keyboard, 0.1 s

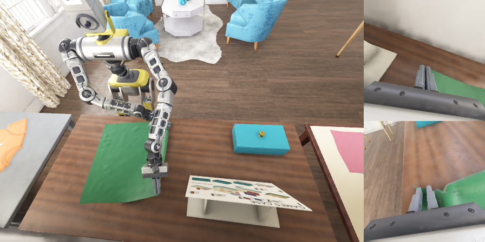R -137 877 588, 78 62 -8, -10 0 -100, 13. L -155 775 159, 4 65 -76, -100 0 -5, 2. Base. Camera 1674, -5 82 57, 100 6 0

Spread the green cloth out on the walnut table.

R> x1 L> x2
